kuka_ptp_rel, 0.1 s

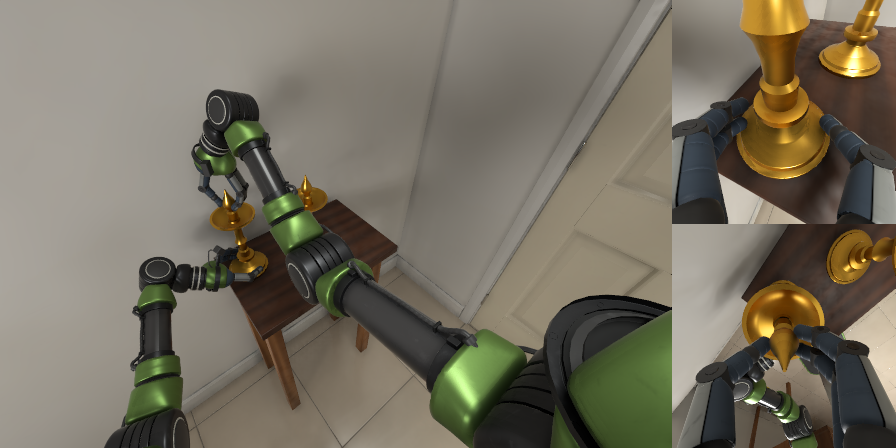R joints -17 65 66 28 -100 146, 726 23 1050, -1 -1 -100, -45 -89 1, 23, tips 0 -22 145, 12 19 147, -12 18 147. L joints 0 30 74 66 -98 24, 720 28 829, 59 -66 -46, -78 -62 -11, 80, tips 0 49 145, 12 -46 147, -12 -49 146. Torso joints 466. Base. Camera 112 -29 1478, 69 -26 -67, -36 -93 0

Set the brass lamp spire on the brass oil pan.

R: PTP_REL {A1 -0.38, A2 -0.25, A3 0.50, A4 -2.41, A5 0.47, A6 2.87}
R: GRIP(8.2)
R: SET_thumb({thumb_x 0.0, thumb_y -3.0, thumb_z 1.4})
R: SET_index({index_x 0.0, index_y 2.9, index_z 1.8})
R: SET_middle({middle_x 0.0, middle_y 1.9, middle_z 1.8})
L: GRIP(78.2)
